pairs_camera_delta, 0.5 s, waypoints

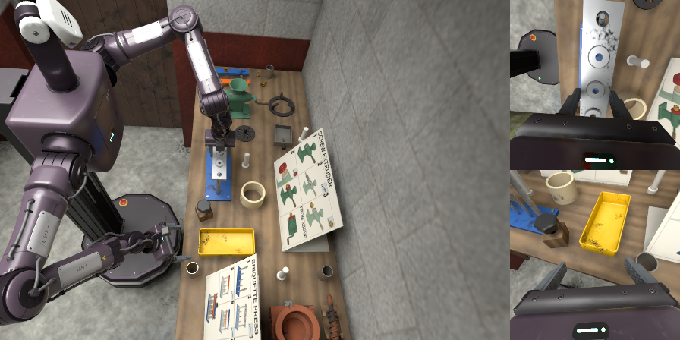R -260 258 1098, 56 18 81, 41 79 -45, 110. L -139 -65 1211, -12 54 83, 99 2 12, 54. Base. Camera 1162, 12 -54 -83

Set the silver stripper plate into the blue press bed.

R: position x=+0 y=+0 z=+0 rotation rx=-0.1 ry=+0.0 rz=+0.0 | L: position x=-11 y=+50 z=+77 rotation rx=+0.1 ry=+0.0 rz=+0.0 grip=-10 | base forward=+0 left=+0 turn_left=+0.0
